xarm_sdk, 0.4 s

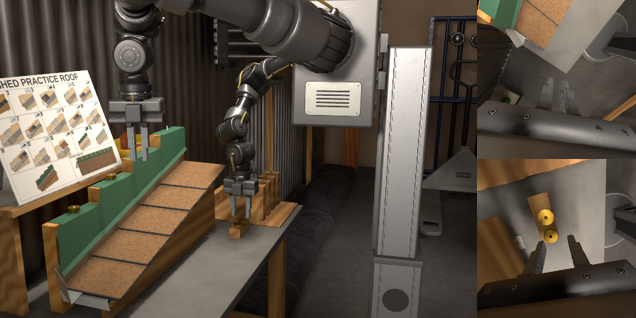R 362 -270 88, 0 -1 -100, -100 10 0, 40. L 441 299 414, 0 0 -100, -96 -26 0, 14. Base. Camera -23 1237 652, 24 -94 -24, -97 -25 -1
right.set_servo_cartesian([362.1, -270.4, 87.6, -179.8, -0.4, -95.6])
right.set_gripper_position(310)
left.set_servo_cartesian([440.5, 299.4, 414.3, 180.0, 0.1, -74.8])
left.set_gripper_position(106)
base.move(0.0, 0.0, 0.0)

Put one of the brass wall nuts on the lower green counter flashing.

right.set_servo_cartesian([373.6, -273.3, 59.1, -179.9, -0.4, -96.1])
left.set_servo_cartesian([440.6, 299.6, 414.3, 180.0, 0.1, -74.8])
base.move(0.1, 0.0, 0.0)
